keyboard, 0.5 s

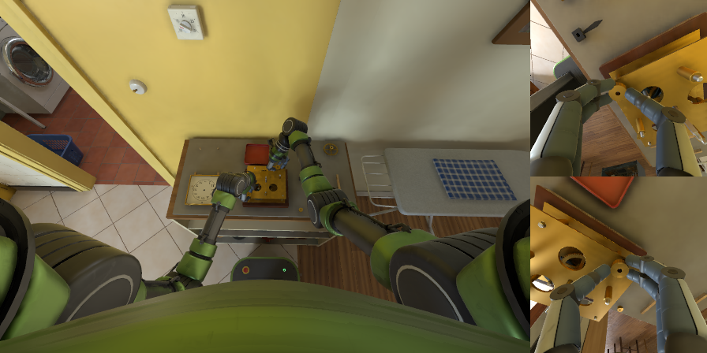R 59 835 476, 1 100 0, 82 -1 58, 21, tips 0 -20 144, 12 18 146, -12 18 146. L -75 836 340, 0 100 0, 55 0 84, 14, tips 0 17 144, 12 -13 146, -12 -15 146. Base. Head 0 63. Camera 953, 0 89 45, 100 0 0

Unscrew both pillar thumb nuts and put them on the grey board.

R> d1 w1 e54 x4 thumb 0 3 1 index 0 -3 0 middle 0 -3 0 L> x14
